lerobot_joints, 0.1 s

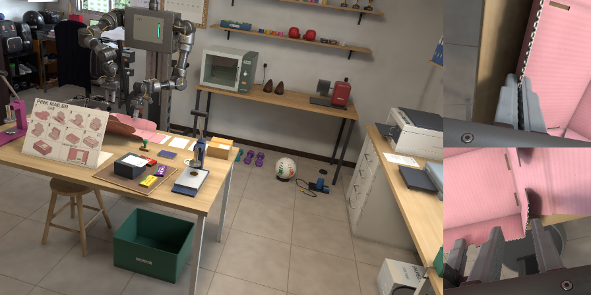R joints 74 8 -97 74 -77 -12 160, 531 -79 185, 0 0 -100, -8 -100 0, 30. L joints 10 1 -42 88 22 -79 -74, 471 64 61, 32 -2 -95, 95 -8 32, 2. Torso joints 908. Base. Camera 2468 927 914, -90 -12 -42, -19 97 13
{"right_j1.pos": 74.5, "right_j2.pos": 8.2, "right_j3.pos": -97.1, "right_j4.pos": 73.9, "right_j5.pos": -76.7, "right_j6.pos": -12.0, "right_j7.pos": 159.7, "right_grip.pos": 27, "left_j1.pos": 9.6, "left_j2.pos": 1.3, "left_j3.pos": -41.8, "left_j4.pos": 87.9, "left_j5.pos": 21.5, "left_j6.pos": -78.9, "left_j7.pos": -74.0, "left_grip.pos": 2, "t1.pos": 907.7, "forward.pos": 0.0, "left.pos": 0.0, "turn_left.pos": 0.0}

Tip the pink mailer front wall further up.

{"right_j1.pos": 74.3, "right_j2.pos": 8.7, "right_j3.pos": -97.0, "right_j4.pos": 74.8, "right_j5.pos": -76.1, "right_j6.pos": -12.6, "right_j7.pos": 159.4, "right_grip.pos": 55, "left_j1.pos": 9.3, "left_j2.pos": 1.6, "left_j3.pos": -42.0, "left_j4.pos": 87.9, "left_j5.pos": 21.6, "left_j6.pos": -78.1, "left_j7.pos": -73.8, "left_grip.pos": 0, "t1.pos": 907.6, "forward.pos": 0.0, "left.pos": 0.0, "turn_left.pos": 0.0}
